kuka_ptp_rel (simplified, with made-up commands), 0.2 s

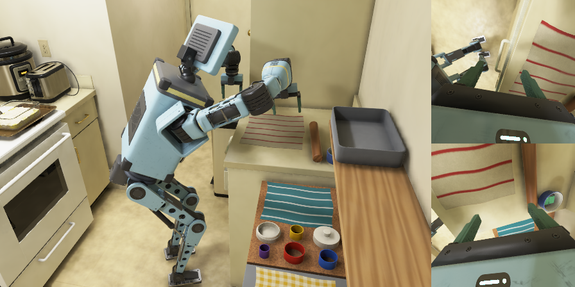R joints 154 32 -105 92 -72 91 -9, 547 -180 189, 15 -7 -99, 89 -42 17, 101. L joints 140 46 -85 124 114 -95 -33, 382 164 143, -2 -4 -100, 92 -40 0, 80. Torso joints 358. Base. Camera -69 -1516 867, 18 85 -50, 97 -22 -4

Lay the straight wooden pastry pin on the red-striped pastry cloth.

R: PTP_REL {A1 -0.13, A2 0.04, A3 -0.06, A4 0.09, A5 -0.06, A6 -0.12, A7 0.03}
L: PTP_REL {A1 1.96, A2 -1.02, A3 -2.27, A4 0.12, A5 -0.61, A6 0.34, A7 -1.23}
SET_torso({t1 1.0})
